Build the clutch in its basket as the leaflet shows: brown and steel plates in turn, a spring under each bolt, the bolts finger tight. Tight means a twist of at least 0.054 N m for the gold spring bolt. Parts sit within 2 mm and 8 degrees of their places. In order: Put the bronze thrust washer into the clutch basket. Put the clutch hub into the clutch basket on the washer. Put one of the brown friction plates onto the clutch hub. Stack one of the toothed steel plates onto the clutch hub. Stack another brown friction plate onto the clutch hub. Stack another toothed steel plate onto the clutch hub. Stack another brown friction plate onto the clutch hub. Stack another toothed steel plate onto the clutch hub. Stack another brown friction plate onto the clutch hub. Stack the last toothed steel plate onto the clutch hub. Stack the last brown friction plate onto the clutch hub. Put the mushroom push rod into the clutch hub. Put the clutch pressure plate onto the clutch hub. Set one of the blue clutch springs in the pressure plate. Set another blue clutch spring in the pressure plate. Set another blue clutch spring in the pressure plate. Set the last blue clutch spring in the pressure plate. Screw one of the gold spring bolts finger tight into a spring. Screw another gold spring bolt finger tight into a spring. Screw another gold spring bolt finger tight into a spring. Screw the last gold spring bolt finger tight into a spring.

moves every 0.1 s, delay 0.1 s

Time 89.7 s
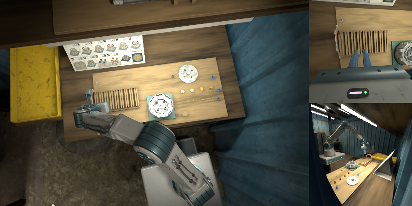C579 R436744300508591541598484515012e500641253

R483497504498501510500
R491499502499500506500
hold
hold
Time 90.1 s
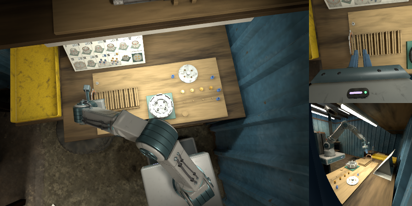C579 R428742301495592538599500513012e501642254

hold
R490502501
R480506501
R478513501
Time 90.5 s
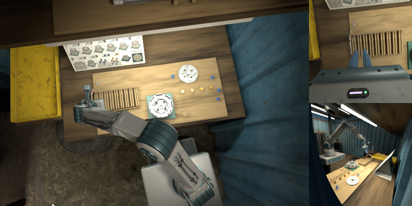C579 R427742301494592538599501513012e500642254

R484517501
R492518501500499500500
R497517500
R500510500
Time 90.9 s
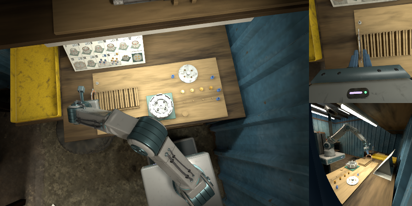C579 R420749302494592538599500514012e494648257

hold
hold
R500500500501500500487
hold
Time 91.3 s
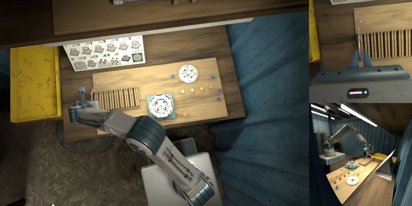C579 R420751302494592538599500514012e493649257

R500500500500500500500
hold
R500498500
R500488500
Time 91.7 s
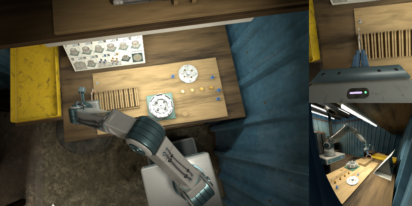C579 R420751302494592539599500514002e492649257

R501476500
R505467500500500496500
R511465500501500492500e509490495
R525471499502500486500
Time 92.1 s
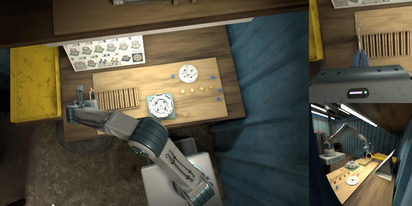C579 R420743302495592539599499514002e495646255

R535478497502500482500
R540484495502500480500
R542489496502500480500
R545493496502500479500
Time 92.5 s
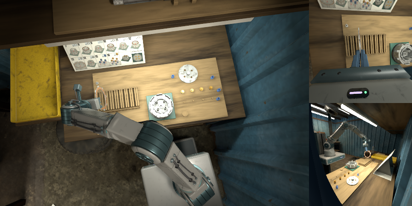C579 R435732300519589542595473514002e498641251

R545496496502499479500
R544498495502499480500
R545501495502500480500
R545503496503500479500e498502501
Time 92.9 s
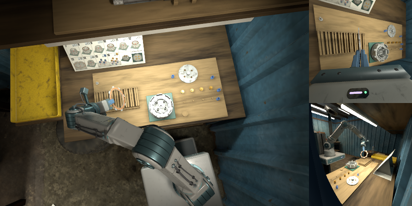C579 R451731299541580544585449514002e499639248

R543506496502500479500
R541508496502500480500
R540510495502500480500
R539513495502499480500
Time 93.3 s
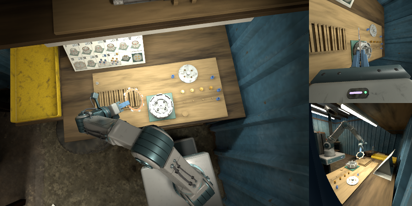C579 R470733297562563546566426512002e497640249

R538516496502500480500
R536518496502500480500
R533520496502499480500
R530523496502499481500
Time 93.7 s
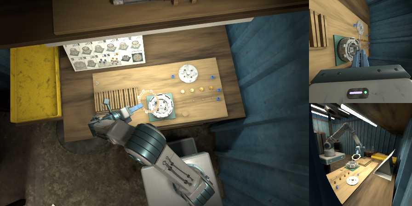C579 R486739296577541548542410510002e491646251

R527524497502500482500
R521520498502500485500
R514515498501500489500
R507508499501500494500e494513507
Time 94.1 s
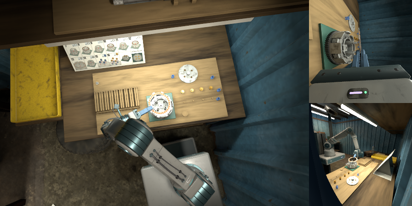C579 R497749295585519550517402507002e482658256

hold
R500500500500500500500
hold
hold
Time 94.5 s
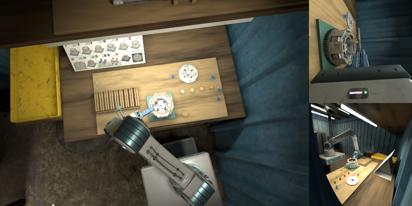C579 R499751294585514550512401507002e481662258

hold
R500508500
R500516499
R500519500
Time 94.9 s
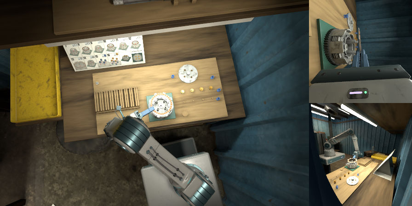C579 R498752294585514550512401507002e480663258

R501515500
R501508500
hold
R500500500
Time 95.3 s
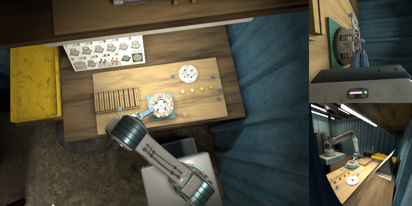C579 R499758294585514550512401507002e478668260

hold
R500500500500499500510
hold
hold
hold
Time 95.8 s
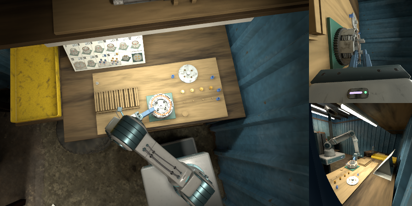C579 R498758294585514551512401507012e478668260

R499500499
R490498494500501500500
R481497489500502501500
R478497487500506505500
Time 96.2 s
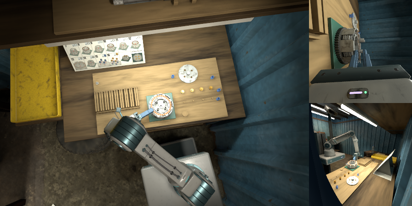C579 R496757293585514550512401507012e477668259

R480498488500511510500
R482498492500514513500
R481498495500514514500
R480498498500514513500
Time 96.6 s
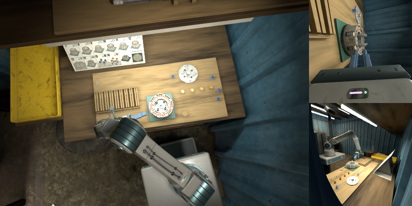C579 R487756288589527536528404504012e477666258

R480498501500515513500e510497509
R480498504500515513500
R481498506500514514514
R481498507500514514500
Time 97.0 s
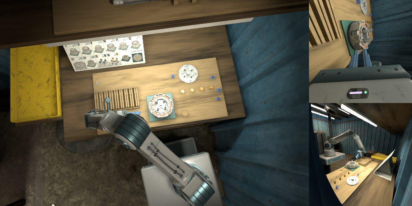C579 R477756289587547515548412495014e482664261

R482498508500514513500
R483498510500514513500
R482499510500514513500
R482499511501515513500
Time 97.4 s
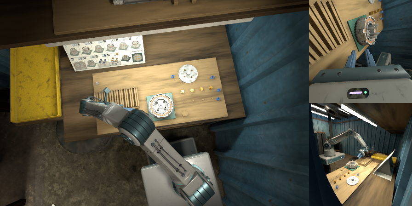C579 R469755293578563498562423483026e486664265

R482500512501515513500
R483500513500514514500
R483500513500514514500
R483500514500514513500
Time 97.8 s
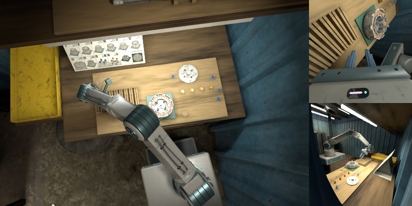C579 R463754297564575485570435471026e488665268

R483500514500514513500
R483501514500514514500
R483501515500515514500
R483501515500515513500
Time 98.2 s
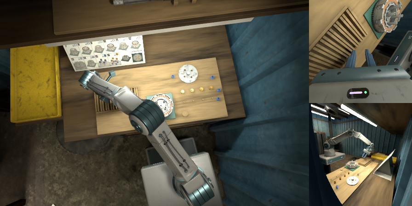C579 R455755303544586474574449456026e493666273

R482501516501514513500e514506513
R482502516501514514500e514505512
R483503516500514514500e513505511
R483503516500514514500
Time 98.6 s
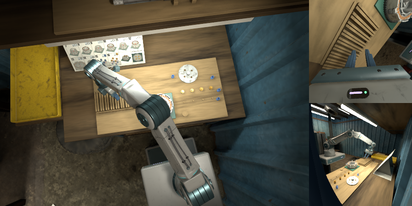C579 R447755310520592467571463440026e498669278

R482503516500514514500
R483503517500515513500
R482504516500515513500
R482505516500514514500
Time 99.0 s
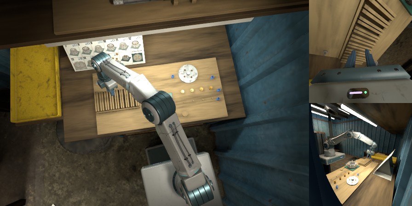C579 R440756317495594465563475426026e503671282

R483504517501514514500
R483505517501515514500
R483506516500515514500
R483508516500514514500
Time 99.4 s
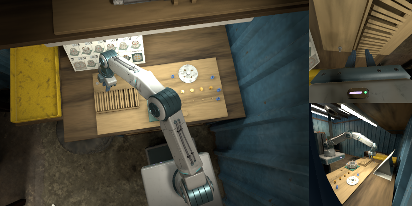C579 R432759324470590469549487414026e508673285

R483508516500514513500
R483508516501514513500
R483509515501514514500
R485510514500515514500
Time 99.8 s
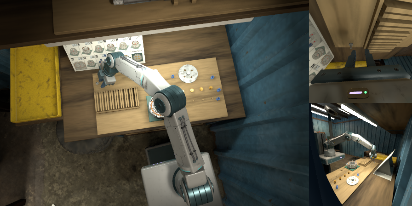C579 R425762331448582478533495406026e513677289

R486510512500514513500
R488509510501511510500
R491506507500508508500
R496503504
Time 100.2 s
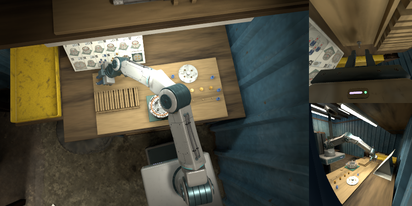C579 R419766336432573489516500401026e518682293

R499501501
hold
hold
R495507498
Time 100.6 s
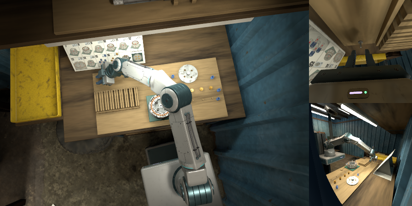C579 R419766336430571490514500401026e519684293

R490513496
R491518497
R496517499501500500500
R501511500
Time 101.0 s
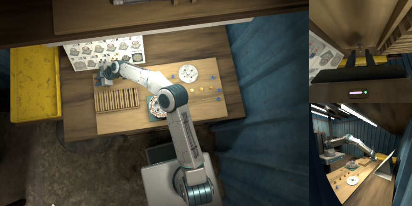C579 R416772335430571490514500401026e517687294

hold
hold
R500500499500500500474
hold
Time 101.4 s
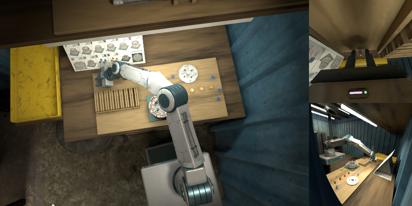C579 R416774335430571491514500401025e517689294

R500500500
hold
R501499500
R503491500501500497500
R507483500502499493500e495479492
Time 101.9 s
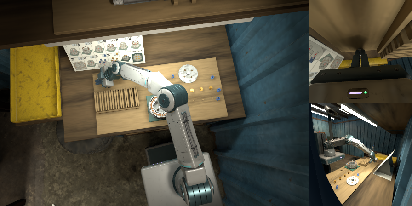C579 R416774335430571491514500401004e517689294

R516479499503498488500
R526481499504497483500
R533483499505497481500
R537486499505497480500
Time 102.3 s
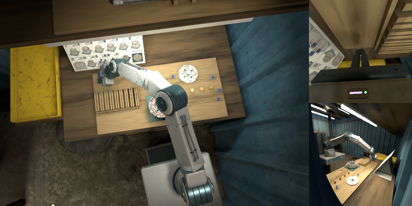C579 R424766335445583493517503401004e513673287

R539489499505497480500
R540490499505497480500
R540492499505497480500
R541494499505497480500
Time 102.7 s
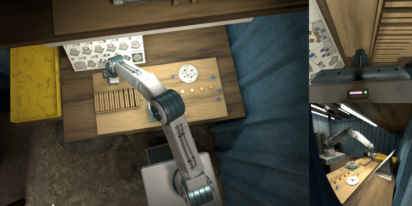C579 R438761335467594497521504402004e510664281

R541497499505497480500
R542499499505497480500e490488486
R542501499505497479500e490491487
R542502499506497479500
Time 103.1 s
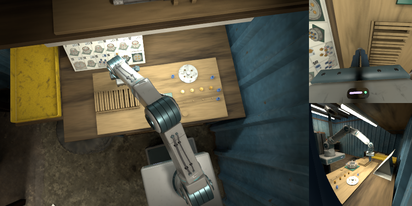C579 R455760334494600504526505404004e505657274

R540504499506497480500
R540507499505497480500
R539510499505496480500
R538512499505496480500
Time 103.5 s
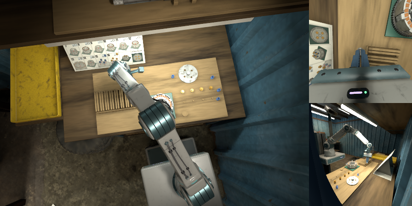C579 R472761334522597512532505405004e500655269

R536515499505497480500
R532517499505497481500
R525516500504498485500
R517512500503498489500
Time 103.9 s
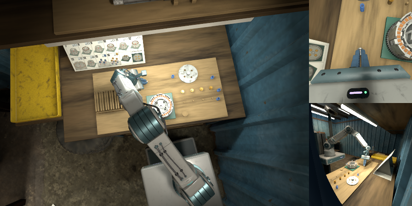C579 R487768334547586520537502407004e491659266

R509507499502499494500
hold
hold
hold
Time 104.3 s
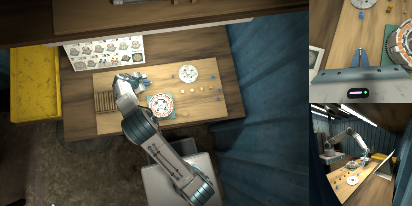C579 R492771334555580524538501408004e487662265

R500505500
R500511500499500500500e501506506
R500512500
R500508500
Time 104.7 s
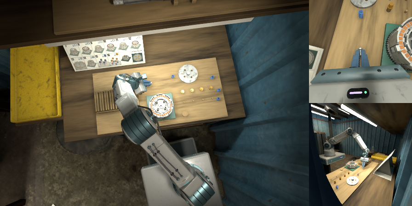C579 R492773334555580523538500408004e487664266

R500503500
R500501500
hold
hold
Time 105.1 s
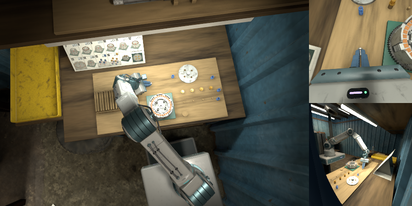C579 R492775334555580523538500408004e487665267

R501500500500500500523
hold
hold
hold
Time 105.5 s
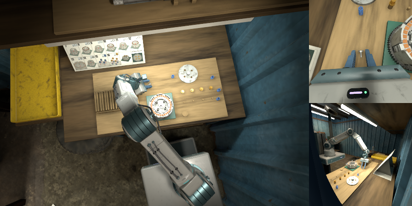C579 R492775334555580523538500408027e487665267

R500499500
R500493499499500502500
R499487499498500506500
R500489499493500516500
R499495499488500527500
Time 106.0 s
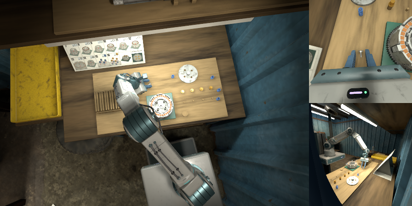C579 R492772334552582522538500408027e489662267

R501498501486500532500
R501499501486500534500
R501499500486501535500
R501498501486501535500
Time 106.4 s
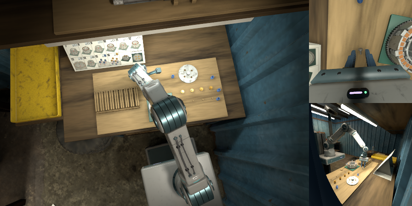C579 R492771334514599505539500408027e514653275

R502497501486500535500e585520525
R501497501485500536500
R502496501485500536500
R502495502486500534500
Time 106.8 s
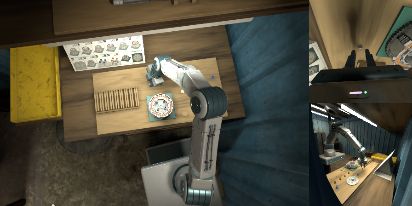C579 R492770334466593485539500408027e547660285

R502495502489500528500
R502496501492501520500
R500498500496501511500
hold
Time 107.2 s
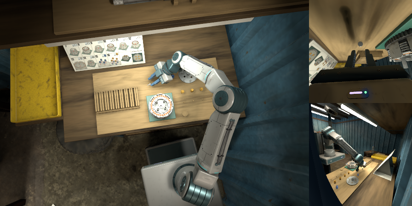C579 R493768335434570472539500408027e568676289

hold
R500500500
R500501500
R497507498499501500500
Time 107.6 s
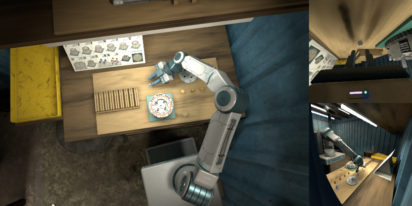C579 R493768335431567472538501408027e570678290

R495514497499502500500
R496517498
R499516499
R500510499
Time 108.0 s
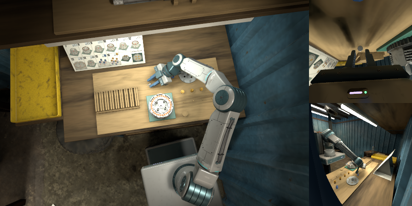C579 R492774334431567472537500407027e569681291

hold
hold
R500500500501500500483
hold
R500500500500500500500
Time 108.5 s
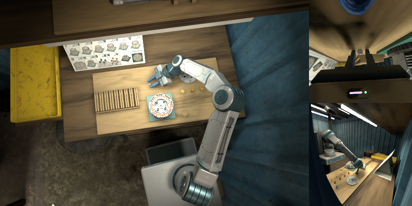C579 R492775334431567473537500407022e569682292

hold
R500498500500500499500
R501492500502499498500
R501485499504498495500
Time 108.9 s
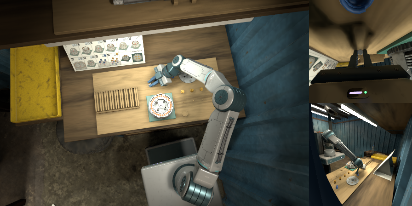C579 R492775334431567473537500407015e569682291

R503481497506496491500e490470490
R504479494509494487500e485463487
R505479492511493486500e481458483
R506479490511493486500
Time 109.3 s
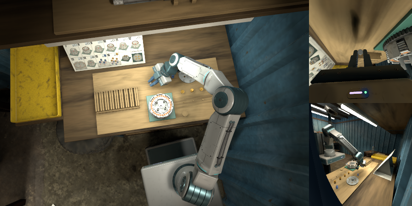C579 R493767332443579477543505410015e565670288

R507481488511494486500
R508482486511494485500
R507482484510493485500
R507483483510493485500
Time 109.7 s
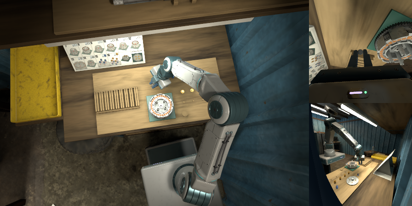C579 R496759327463592487553509415015e556653278

R508485483511493485500
R509485482511494485500
R509486481511494485500
R508487481510493485500
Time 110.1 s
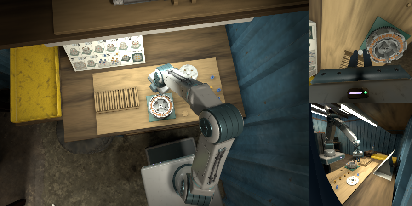C579 R500753319484599500562510422015e545639265

R508489480510493486500
R509491479511493486500
R509493478511494485500
R509494478511494485500
